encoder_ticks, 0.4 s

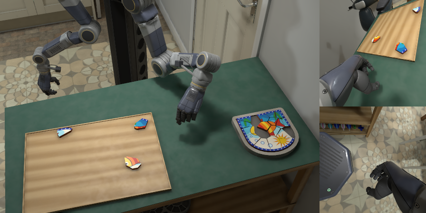R joints 87 -23 -23 79 -7 -57 -62, 171 -294 544, -56 0 -83, 83 0 -56, 32, tips 15 23 124, 21 70 125, 4 70 125, -12 70 122, -28 73 109. L joints 80 29 -10 93 44 -107 -51, 306 530 886, 0 -10 -100, -100 1 0, 23, tips 15 -20 124, 16 -74 125, 7 -43 74, -10 -40 66, -21 -39 60. Torso joints 569. Base. Camera 1174 929 1984, -59 -34 -74, -49 87 -2
3034,1787,1791,2949,1964,1402,1346,32,15,23,124,21,70,125,4,70,125,-12,70,122,-28,73,109,2961,2382,1929,3102,2547,832,1471,23,15,-20,124,16,-74,125,7,-43,74,-10,-40,66,-21,-39,60,569,0,0,2048

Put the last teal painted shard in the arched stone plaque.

3034,1787,1791,2949,1965,1402,1346,31,15,23,124,21,70,125,4,70,125,-12,70,122,-28,72,109,2839,2383,1848,3109,2629,772,1371,23,15,-21,124,16,-74,125,7,-43,74,-10,-40,65,-21,-39,60,569,0,0,2048
